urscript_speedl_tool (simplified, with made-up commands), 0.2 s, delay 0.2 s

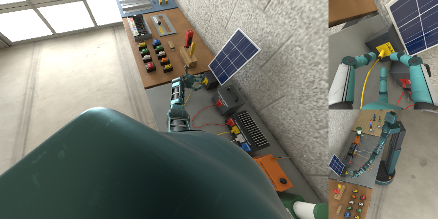R 256 701 557, 88 41 23, 42 -46 -78, 40, tips 0 -29 153, 24 14 152, -24 14 153. Base. Head 41 64. Camera 769, 0 90 44, 100 0 0

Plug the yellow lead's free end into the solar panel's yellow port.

speedl(in_tool([0.001, 0.027, -0.068, 0.11, -0.18, -0.02]), a=5)
rq_move(181)
set_thumb([0.000, 0.000, 0.000])
set_index([0.000, 0.000, 0.000])
set_middle([0.000, 0.000, 0.000])
set_base([0.000, 0.000, 0.00])
set_head([0.00, 0.00])
